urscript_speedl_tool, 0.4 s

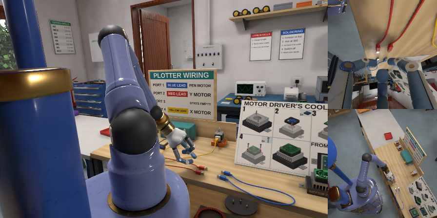R 104 411 795, 64 76 -13, 66 -45 59, 28, tips 0 -22 140, 20 11 147, 18 -10 95. Base. Camera 485, -1 24 97, 100 6 0

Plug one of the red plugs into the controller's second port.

speedl(in_tool([0.011, -0.015, 0.024, 0.00, 0.00, 0.00]), a=5)
rq_move(205)
set_thumb([0.000, 0.000, 0.000])
set_index([0.000, 0.000, 0.000])
set_middle([0.000, 0.000, 0.000])
set_base([0.000, 0.000, 0.000])
